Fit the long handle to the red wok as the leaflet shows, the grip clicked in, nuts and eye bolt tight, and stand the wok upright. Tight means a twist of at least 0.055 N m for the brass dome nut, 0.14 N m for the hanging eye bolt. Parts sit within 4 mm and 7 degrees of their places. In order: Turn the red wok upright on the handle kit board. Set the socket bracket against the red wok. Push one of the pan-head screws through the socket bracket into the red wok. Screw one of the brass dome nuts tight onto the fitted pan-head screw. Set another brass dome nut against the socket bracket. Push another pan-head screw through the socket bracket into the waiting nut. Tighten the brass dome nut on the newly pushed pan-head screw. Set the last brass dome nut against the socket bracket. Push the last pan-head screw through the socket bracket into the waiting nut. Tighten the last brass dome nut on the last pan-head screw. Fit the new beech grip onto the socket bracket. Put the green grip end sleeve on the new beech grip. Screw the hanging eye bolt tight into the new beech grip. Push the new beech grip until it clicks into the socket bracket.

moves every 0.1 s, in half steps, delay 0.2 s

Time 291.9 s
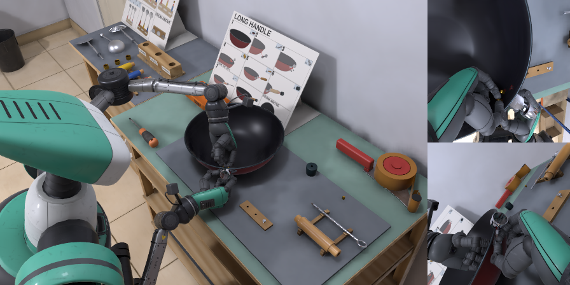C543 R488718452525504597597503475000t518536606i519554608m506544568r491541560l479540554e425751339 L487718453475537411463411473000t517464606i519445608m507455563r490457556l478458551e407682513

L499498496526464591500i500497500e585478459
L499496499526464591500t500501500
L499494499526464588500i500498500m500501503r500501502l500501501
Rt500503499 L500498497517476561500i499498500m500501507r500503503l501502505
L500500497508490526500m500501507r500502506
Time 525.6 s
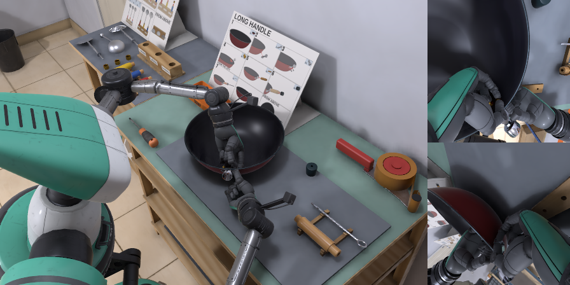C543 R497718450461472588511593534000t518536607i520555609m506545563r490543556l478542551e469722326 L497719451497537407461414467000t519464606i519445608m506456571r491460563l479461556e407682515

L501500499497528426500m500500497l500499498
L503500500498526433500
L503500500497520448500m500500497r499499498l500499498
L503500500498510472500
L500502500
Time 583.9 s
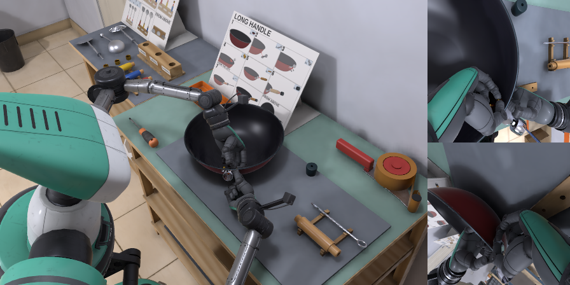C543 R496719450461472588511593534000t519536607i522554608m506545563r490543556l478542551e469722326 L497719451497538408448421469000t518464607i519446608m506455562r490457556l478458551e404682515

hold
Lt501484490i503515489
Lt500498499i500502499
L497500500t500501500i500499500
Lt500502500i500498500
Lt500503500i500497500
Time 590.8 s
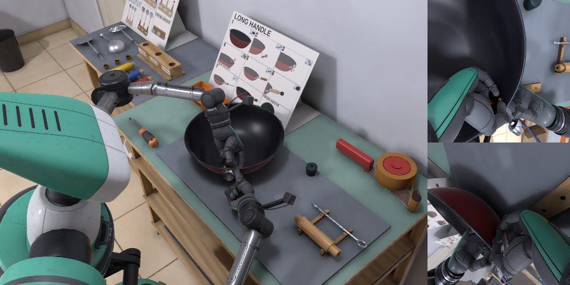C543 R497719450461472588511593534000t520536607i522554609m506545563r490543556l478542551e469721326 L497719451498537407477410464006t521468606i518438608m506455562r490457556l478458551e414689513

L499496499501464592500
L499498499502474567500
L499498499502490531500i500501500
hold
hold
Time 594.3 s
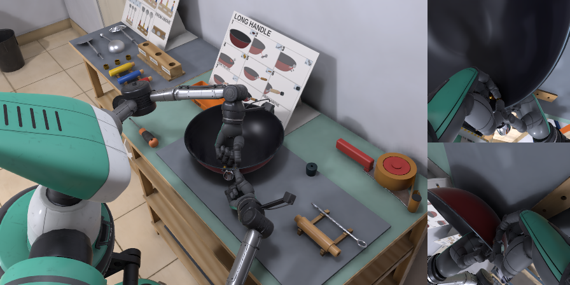C543 R497719450461472588511593534000t520536607i522554608m506545563r490543556l478542551e469721326 L497718451497538408522410462000t520464606i519445608m507455562r490458556l478458551e424692510

Ri501490494 L499500499500512465500
L501500499498524436500
L499498499499520452500
L499498499501508480500
Lt499478484i505522482r499499500
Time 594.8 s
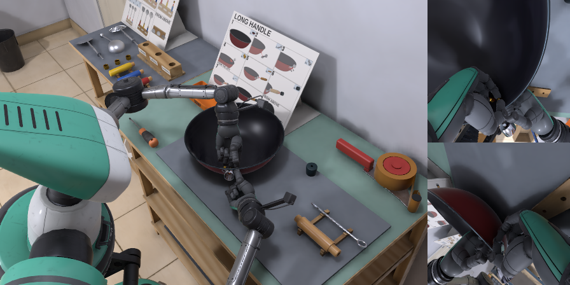C543 R497718450461472588511593534000t520536607i520554608m506545563r490543556l478542551e469721326 L497718451497538407493408462000t521464606i519445608m507455562r490458556l478458551e417690513

Lt499476482i506523479
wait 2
Lt499485491i503515490
Lt500499499i500502499
Lt501501500i500499500
L499498499t501502500i500498500
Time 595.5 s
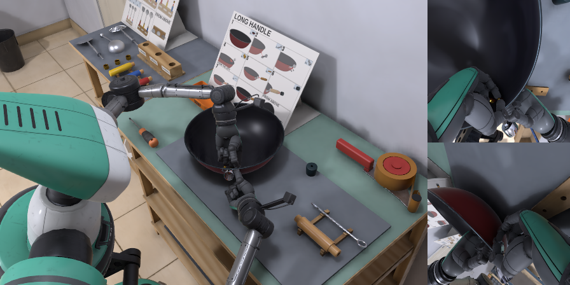C543 R497718450461472588511593534000t520536607i520554608m506545563r490543556l478542551e469721326 L497718451497538408488408462000t521464606i519445608m507455562r490457556l478458551e415689513

Lt501503500i500498500
Lt500503500i500497500
Li499496500
Li499496500
L500500500499494517500
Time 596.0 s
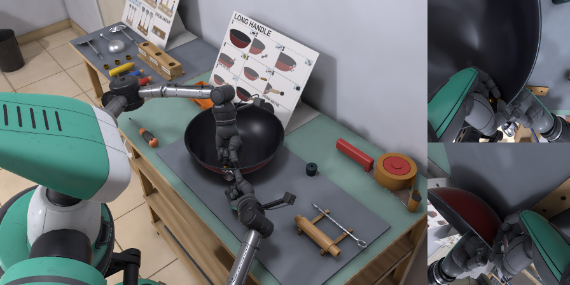C543 R497718450461472588511593534000t520536607i520554609m506545563r490543556l478542551e469721326 L497718451497538408488408462003t522467606i519443608m507455562r490457556l478458551e415689513

L500498500500480547500
L499498499502470572500t499500500i500499500m500501502r500501501l500501501
L499498499503468582500
L499498499502474569500t498500500i500501500m500501505r500500503l500501501e559510475
L500498500502486537500t498500500i500501500m500501506r500500504l501502503
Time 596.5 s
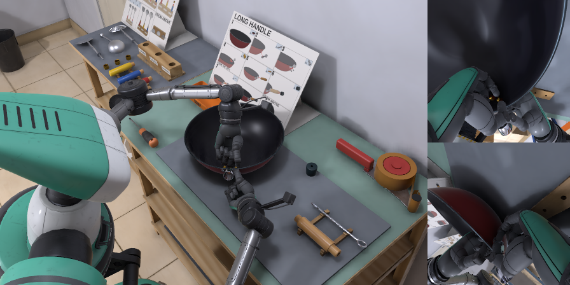C543 R497718450461472588511593534000t520536607i520554609m506545563r490543556l478542551e469721326 L497718451498538407521410463006t521468606i518439608m507455563r490457556l478458551e423692510

L499496499
hold
Lr500501501l501500501
Rt501511494 Lr500501501l500500501
Rt500505498i500496498
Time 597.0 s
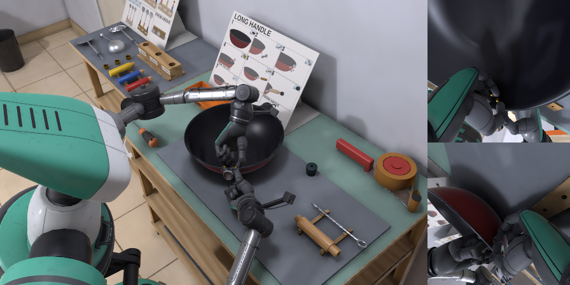C543 R496718450461472588511593534000t520536607i520554608m506545563r490543556l478542551e469721326 L497718451497538408552422466005t519468606i518439608m507457570r490458561l479461555e431694507

Rt500499500i500501500 Lr500501501
Ll500499501
Rt500498500i500502500
R499500499t500497500i500503500
Rt500498500
Rt501500500 Li500501499l501500500
Rt499501500i499503500m500499505r500498504l500498503
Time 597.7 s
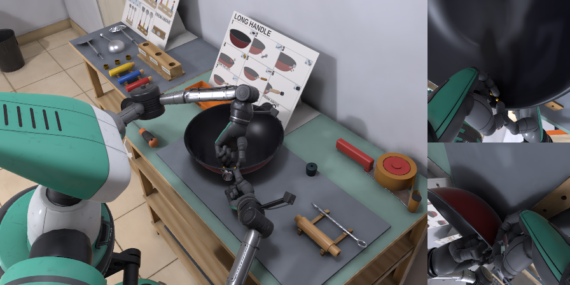C543 R497718450461472588511593534003t520533607i520557608m506545563r490543556l478542551e469721326 L497718450497538408552422466005t519467606i518439608m507457570r490459562l478460556e431694507

R500500497i499502500m500499506
R500500492t498501500i499501500m500498507r501497504l501497504
R503496480i499500500m500500506r500499505l501499505
R511490468t499501500m500500505
R523476457r500500504l500500503
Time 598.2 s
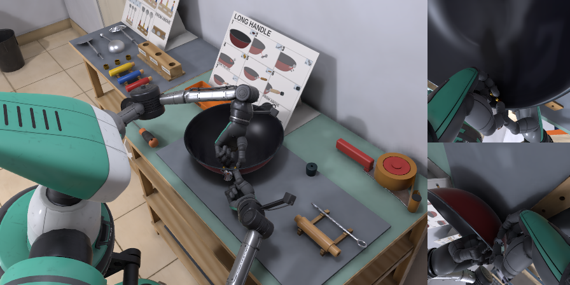C543 R497719450461472588511593534003t519534607i519559608m506544569r490541560l478540554e469721326 L497718450497538408552422466005t519467606i518439608m507457570r490459562l479460556e431694507

R534458451499500496500m500500502l500500502
R540456452495494483500r500500502
R542468457488488467500
R542482460483484453500
R539488463480480444500
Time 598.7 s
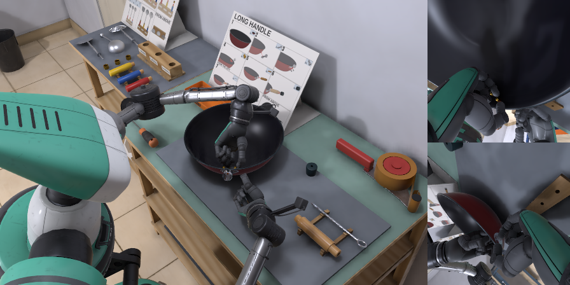C543 R504711437457478588518593532002t518535607i519559608m506544574r490540565l478539559e472715319 L497718450497538408552422466005t519467606i518439608m507457570r490459562l479460556e431694507

R536492466478478441500 Li500500501
R535492467478480441500
R535492467478480441500
R534492466479480440500e516452488
R532494467479480440500
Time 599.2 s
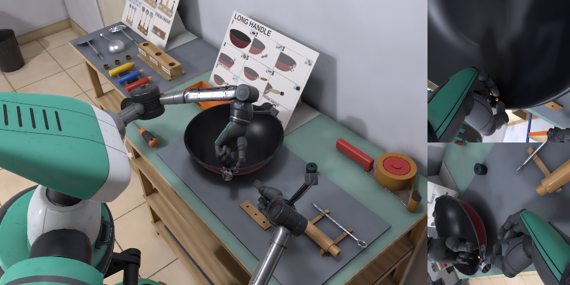C543 R514710427441522578558578522002t518535607i519559608m506544574r490540566l478539559e478703318 L497718450497538408552422466005t519467606i518439608m507457570r490459562l479460556e431694507

R532492467478480441500
R531492468478480441500
R529494467478480441500 Li499500499
R528496468479478440500
R529496467479480440500
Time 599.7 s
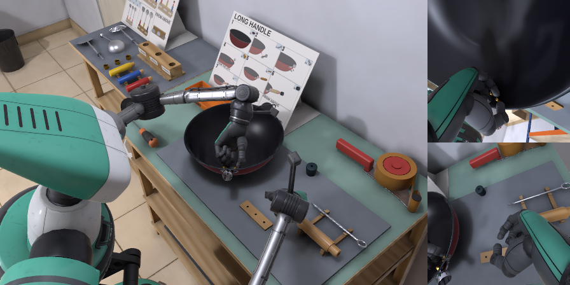C543 R523710418450562560586546523002t518535607i519559608m506544574r490540566l478539559e480694315 L497718450497538408552422466005t519467606i518439608m507457570r490459562l479460556e431694507

R526496467478480441500e495478472
R526496467478480441500e494480467
R526498467479480440500e490488466
R526500467479480440500
R524498467478480441500
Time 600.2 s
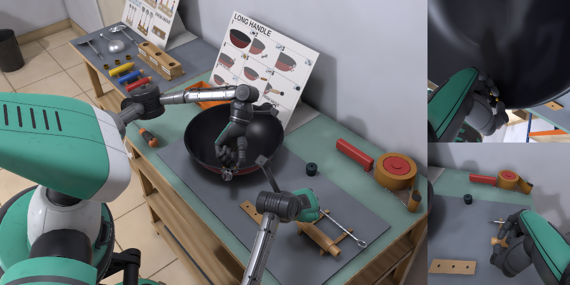C543 R532711409484591537593501536002t518535607i519559608m506544574r490540566l478539559e479689308 L497718450497538408552422466005t519467606i518439608m507457570r490459562l479460556e431694507

R524502467479480443500
R516502476486484459500
hold
R501500499 Li499500500
Li499500501
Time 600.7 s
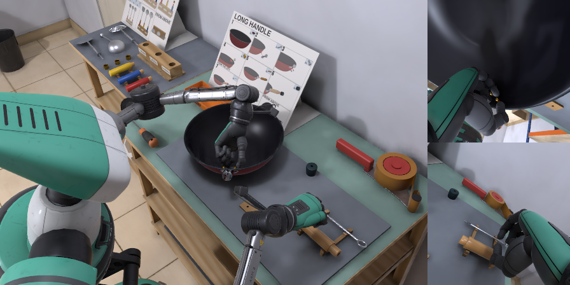C543 R540711400527594521576466555002t518535607i519559608m506544574r490540566l478539559e475689299 L497718450497538408552422466005t519467606i518439608m507457570r490459562l479460556e431694507

Lt499499500i500501500m499500505r500500504l500501504
L497500500t499495500i501505500
L496500501t499495500
L496500501i500505500r500500501
Lt499502500i500505500
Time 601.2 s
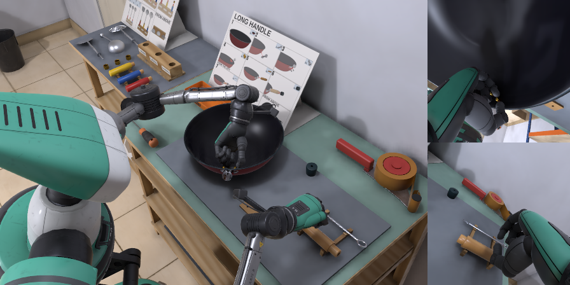C543 R540711399528594520576466556002t518535607i519559608m506544574r490540566l478539559e475689299 L497718450497538408552422466003t518466606i518440608m506457573r490460565l478461559e431694507

Li500501499
Lt500497497i501506496m500500498r500500498l501499498
Lt501490494i502510493m500500497r500500497
Lt502488493i503512492l501500497
L503498500500496500500t501494497i502508495m500500497r500500497l501500497
L507498499500492500500t500497499i501505497m500500497r500500497
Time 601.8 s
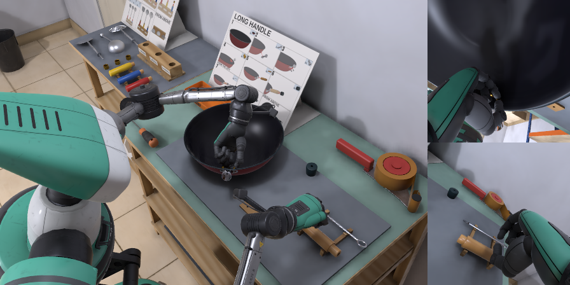C543 R540711399527594520576466555002t518535607i519559608m506544574r490540566l478539559e475689299 L496718451497538408552422466000t517464605i519444608m506457572r490459564l479460558e430694507

L514498500500488500500m500500497r500500497l501500498
L520498501500484500500m500500497r500500497l500500498
L524498502500480500500t500495498i501507496m500500497l500500498
L527498505500478500500t501495498m500500497r500499497l500500498
L527498505500478500500
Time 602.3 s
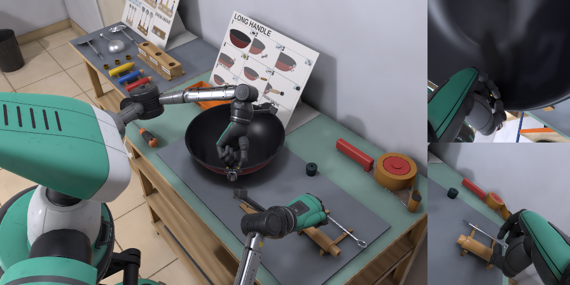C543 R540711399527594520576466555002t518535607i519559608m506544574r490540566l478539559e475689299 L500718451506538408555422471000t517464605i519444608m506457568r490460560l479460554e430694507

L528498506499476499500m500500497r500499498l500499498
L528498506499476499500
L528498509500476500500m500499498r500499499
L524498508500478500500l500499499
L518496508500482500500m500499499r499499499
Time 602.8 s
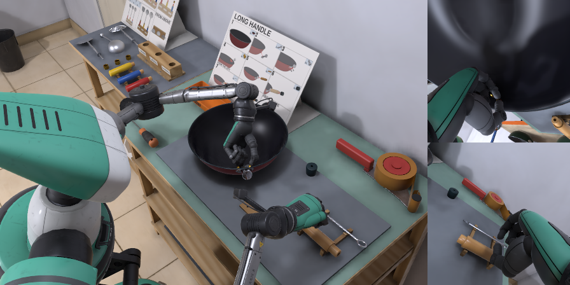C543 R540711399527594520576466555002t518535607i519559608m506544574r490540566l478539559e475689299 L509718452526538411560421484000t517464606i519445608m506456563r490459557l478460552e430694507

L511496506500488500500r499499499
L507498504500492500500l500499500
hold
Lt501493496i502508495
Lt501491496i502509495
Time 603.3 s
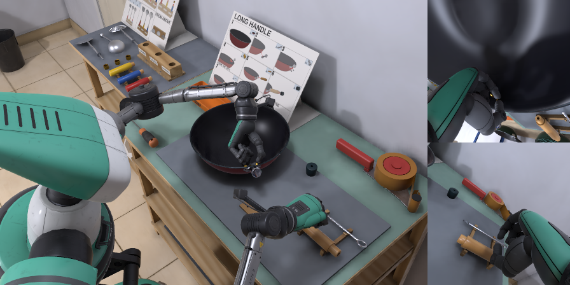C543 R540711399527594520576466555002t518535607i519559608m506544574r490540566l478539559e475689299 L513718454536538415561422491000t517464606i519445608m506455562r490457556l478458551e430694507

Lt501491495i502510494
Lt500495497i500506497
Lt500496498i500505498
Lt500499499i500502499
Lt501500500i501500500
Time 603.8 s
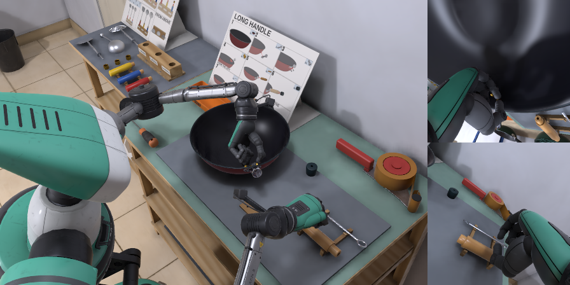C543 R540711399527594520576466555002t518535607i519559608m506544574r490540566l478539559e475689299 L513718454536538415561422491000t517464606i519445608m506455562r489457556l478458551e430694507

L500498500t501502500i501499499
L500498500t500503500i500498499
Lt500504500i500497499
Li500495500m500501502r500501502l500501501
Lt500501500i500496500m500501506r500500504l501502503
Li499497500r500501504l501502506
Li499499500m500500506r500502506l500501504
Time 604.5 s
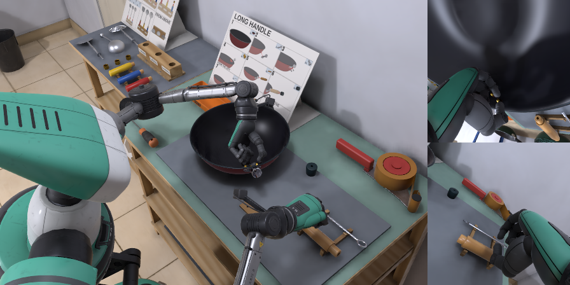C543 R540711399527594520576466555002t518535607i519559608m506544574r490540566l478539559e475689299 L513718454537538415561422491004t518467606i519440608m506456563r490458557l478459551e430694507

Lm500500506l500500502
L497496506m500500505r500501505l500500502
L494494511m500500502r500500502
L491490520m500500501r500500502
L488488525m500500501l501500501
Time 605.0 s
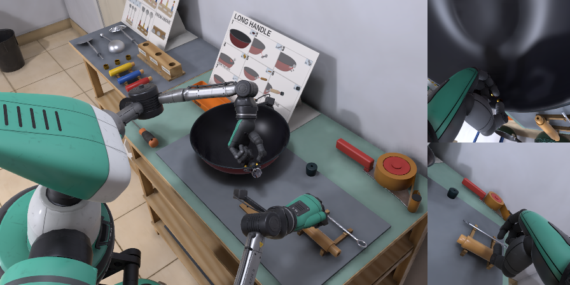C543 R540711399527594520576466555002t518535607i519559608m506544574r490540566l478539559e475689299 L513717455537538415561422491005t518467606i518439608m506457573r490460565l478460557e429693508

L491490520l501500501
hold
Ll500500501
hold
Ll500501501
hold
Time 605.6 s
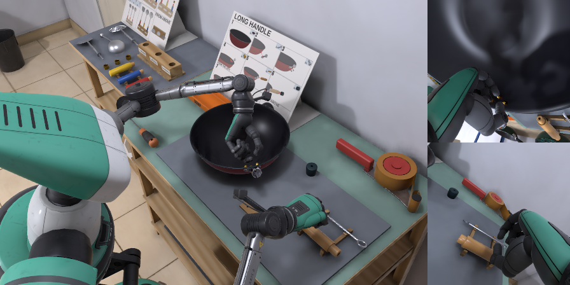C543 R540711399527594520576466555002t518535607i519559608m506544574r490540566l478539559e475689299 L511716459537538415561422491005t518467606i518439608m506457574r490460566l478460559e427692509

hold
hold
hold
hold
hold
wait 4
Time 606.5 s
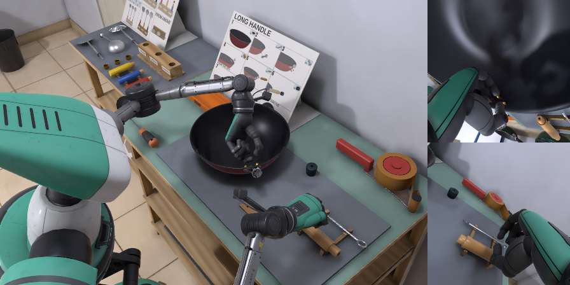C543 R540711399527594520576466555002t518535607i519559608m506544574r490540566l478539559e475689299 L511716459537538415561422491005t518467606i518439608m506457574r490460566l478461560e427692509

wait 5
L497502500503508489500
L494502500506516480500
L494502500508520476500
L496502501508520476500
L494502500506522475500
L494504500506520475500
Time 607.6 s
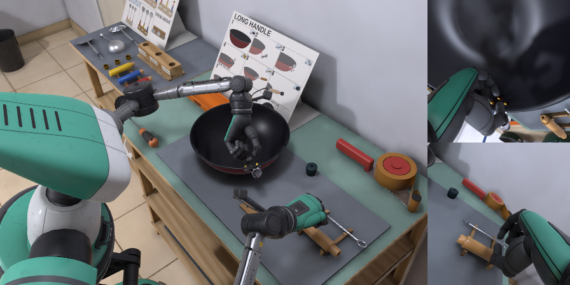C543 R540711399527594520576466555002t518535607i519559608m506544574r490540566l478539559e475689299 L510716459532537413548414482005t518467606i518439608m506457574r490460566l478461560e425692510

L494502500508520476500
L494502500508520476500
L494502500508520476500
L494502500508520476500
L496502501506520475500
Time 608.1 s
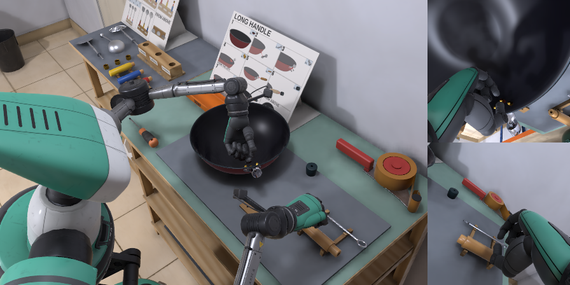C543 R540711399527594520576466555002t518535607i519559608m506544574r490540566l478539559e475689299 L509717459524536410526408470005t518467606i518439608m506457574r490460566l478461560e422691511

L496502501508518476500
L496500501505512485500
hold
hold
hold
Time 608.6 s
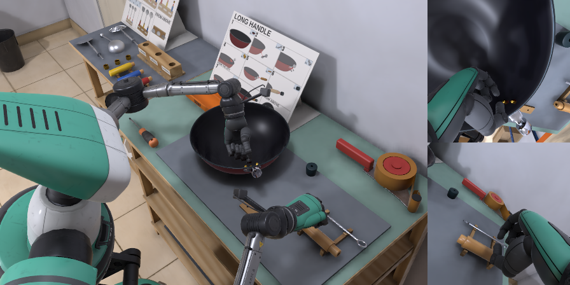C543 R540711399527594520576466555002t518535607i519559608m506544574r490540566l478539559e475689299 L507718459516538409501407462005t518467606i518439608m506457574r490460566l478461560e418690512

hold
R500500494 L503500494
R502500487500502500500 L506500489 B499502503
R504500477 L509498480500502500500 B499504506
R504498472500504500500 L512498475500504500500 B499505509
R507498463499506499500 L518500467500506500500 B498506512
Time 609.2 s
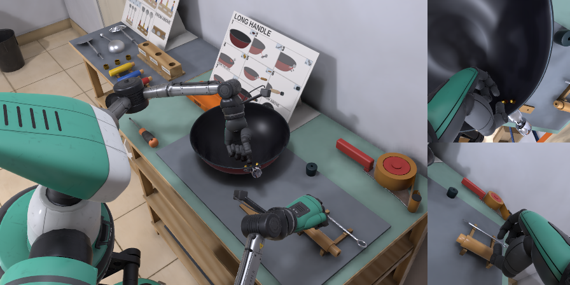C543 R540711399527594521576466555002t518535607i519559608m506544574r490540566l478539559e475689298 L508718458516538409501407462005t518467606i518439608m506457574r490460566l478461560e418690513

R510500452500506500500e484492468 L522500460500506500500 B497508514
R509498445500506500500 L523498454500506500500e540512484 B497509516
R509498439500508500500 L526498448500506500500e546510482 B497510519
R510498435500508500500 L529498443500508500500 B496510521
R513502430500508500500 L530500439500508500500 B496511521
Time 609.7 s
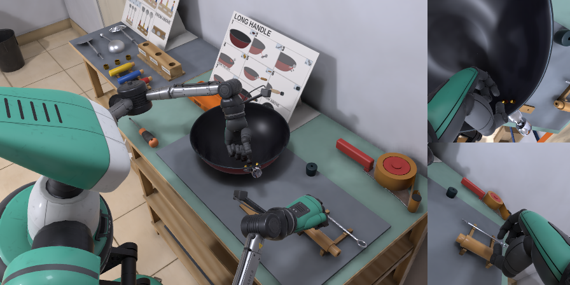C543 R540711399528594520576465555002t518535607i519559608m506544574r490540566l478539559e473688298 L508718458516538409501407462005t518467606i518439608m506457574r490460566l478461560e420694514

R514498427500508500500 L533498436500508500500 B496512522
R512498425500510500500 L534498435500510500500 B496513523
R512500425499510501500 L533500436500510500500 B496513524
R511500424499510501500 L532498434499508499500 B496512524
R512498425500508500500e463484458 L532498434499508499500 B496512523
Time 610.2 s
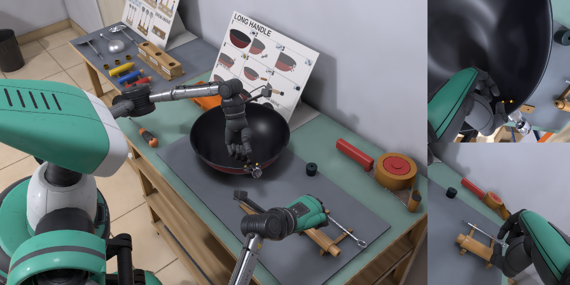C543 R540711399528594521576465555002t518535607i519559608m506544574r490540566l478539559e469688300 L508718458515538409502407462005t518467606i518439608m506457574r490460566l478461560e422698516

R514498427500508500500 L530500436501508499500 B496512522
R512498431500508500500 L530498441501508499500 B496511521
R510502438500508500500 L529500446500506500500 B496510520
R510500444500508500500 L526498448500506500500 B497510518
R510500449499506501500 L523498457500506500500 B498509515
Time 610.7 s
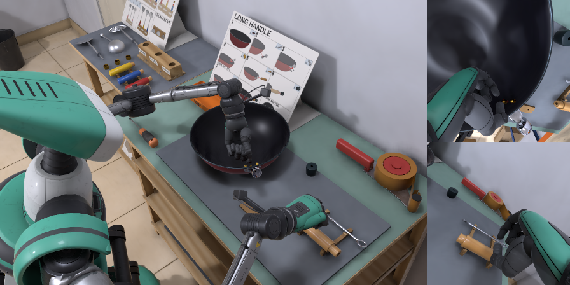C543 R540711399528594521576465555002t518535607i519559608m506544574r490540566l478539559e464685303 L508718458516538409501407462005t518467606i518439608m506457574r490460566l478461560e422699516

R507500458499506501500 L519500465500506500500 B498507513
R505500465500504500500 L516500471 B498506511
R505498473 L511498476500502500500 B498505508
R503498483500502500500 L505498485 B499503505
R500500492 L503500494
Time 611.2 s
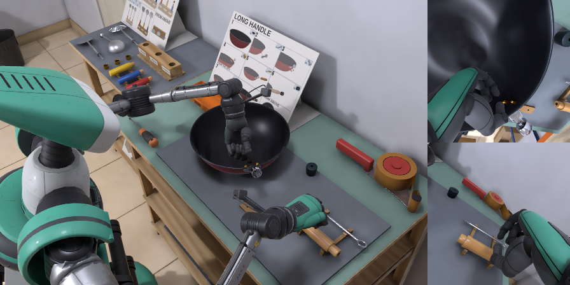C543 R540711399528594520576466555002t518535607i519559608m506544574r490540566l478539559e461683306 L508718459516538409502407462005t518467606i518439608m506457574r490460566l478461560e421699516

R500500497 L503500497
hold
R500498500
hold
hold
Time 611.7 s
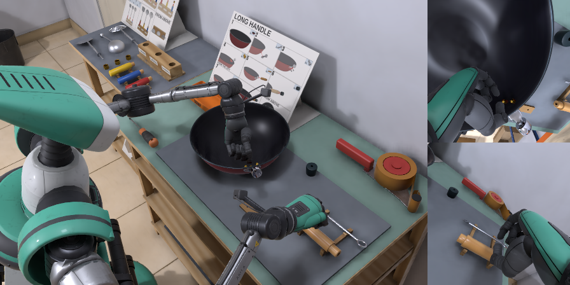C543 R540711399527594520576466555002t518535607i519559608m506544574r490540566l478539559e460683306 L508718458516538409502407462005t518467606i518439608m506457574r490460566l478461560e421699516

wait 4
Rt500497503i499503504m500500503r500500501
Rt500486513i498517515m499503519r500496510l501499504
Rt500468518i499533517m498522541r499509538l501499524
Rt499462513i502539510m498547546r496537553l498521545
Rt498470504i504525502m499551530r498564542l492556541
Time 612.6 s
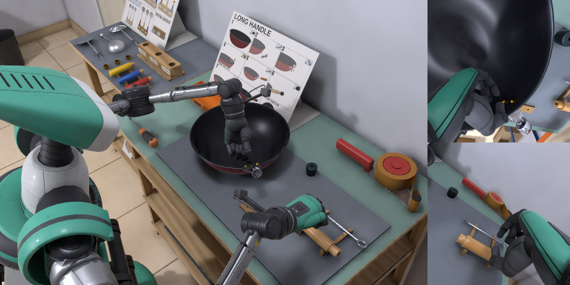C543 R540711399528594520576466555016t518526616i517570620m506544587r490537572l479538562e460683306 L508718458516538409502407462005t518467606i518439608m506457574r490460566l478461560e421699516

Rt497483498i504513498m500536511l492561519
Rt498492498m500522500r501529502l496539499
Rr500513498l500515495
Rl500508496
Rt500504501i500499500m500500499r500502499l500504498
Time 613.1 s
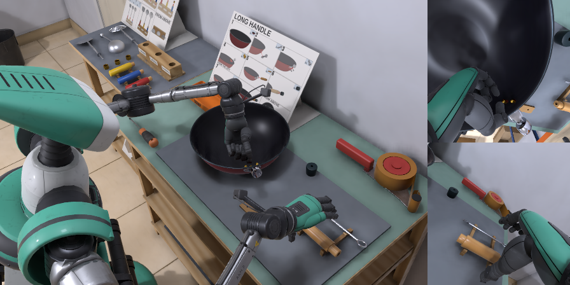C543 R540711399528594520576466555096t515488623i521604625m504602626r488601623l472598606e460683306 L508718458516538409502407462005t518467606i518439608m506457574r490460566l478461560e421699516

R500500500t500510501i500494500m500493500r500494500l500497502
R503502503499500501500t500512501i500489500m500488500r500488500l500492504
R504506504497500503500t500513500i500490499m500487500r500488500
R504506504497500506500t500512500i500490500m500487500r500489500l500492503
R504504504497500506500t500512500i500488500m500488500r500488500l501492503
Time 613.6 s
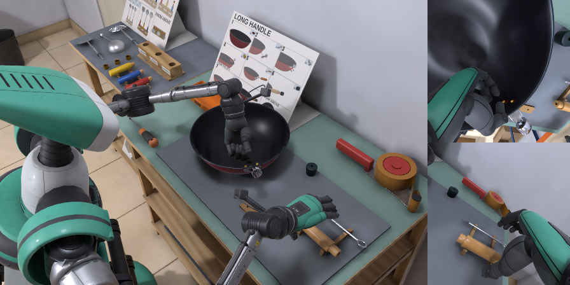C543 R541712399527594519576467556082t515499624i521594625m504597625r488597622l472597606e460683306 L508718458516538409502407462005t518467606i518439608m506457574r490460566l478461560e421699516

R504504504497500503500t500507500i500494500m500495500r500495500l501491502
R504504504497500503500t500504500i500495500m500495500r500495500l500492501
R504506504497500503500t500505500m500499500r500497500
R506506503497500503500t501516499i500492500m500496500l500499500
R504506504497500503500t500502500i500498500m500499500
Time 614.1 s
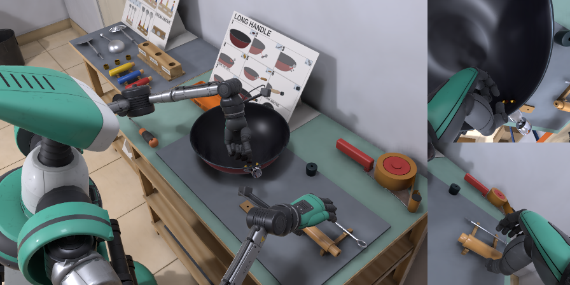C543 R542713400523596517577471556057t515511624i521583625m504584625r488584622l473584609e463683309 L508718458516538409502407462005t518467606i518439608m506457574r490460566l478461560e421699516

Rt500496500i500501500m500499500
R500500500499500501500
hold
R500500500
hold
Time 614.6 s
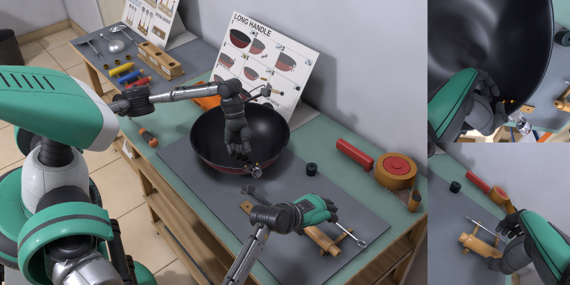C543 R542715401521597515578474557053t515513624i521581625m504582625r488582622l473584609e465684310 L508718458516538409502407462005t518467606i518439608m506457574r490460566l478461560e421699516

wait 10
R510524507494502508500
R518550513488502517500
R517558515490502515500
R511550509494502508500
R505542506
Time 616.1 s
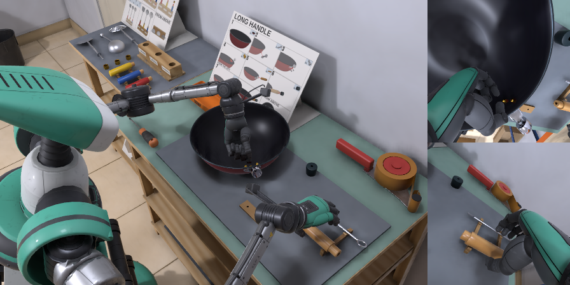C543 R544720402515598511580481557054t515513624i521581625m504582625r488582622l473584609e468685314 L507718458516538409502407462005t518467606i518439608m506457574r490460566l478461560e421699516

R503538503
R501524501
hold
R500500500
hold
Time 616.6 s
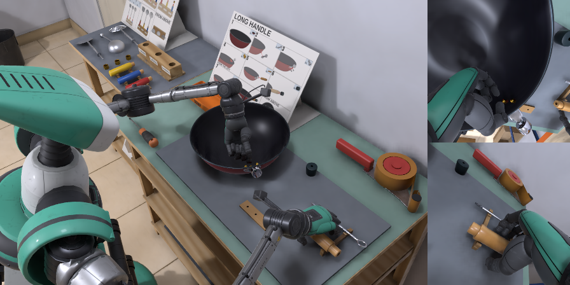C543 R546731404512599508581486557054t515513624i521581625m504582625r488582622l473584609e470689317 L508718458516538409502407462005t518467606i518439608m506457574r490460566l478461560e421699516

hold
Rt500505500i500496500m500496500r500496500l500497500
Ri500495500m500495500r500495500l500496500
Ri500495500m500495500r500495500
Rt500504500i500495500m500495500r500495500l500496500
Rt500504500i500495500m500495500r500495500l500496500
Ri500495500m500495500r500495500
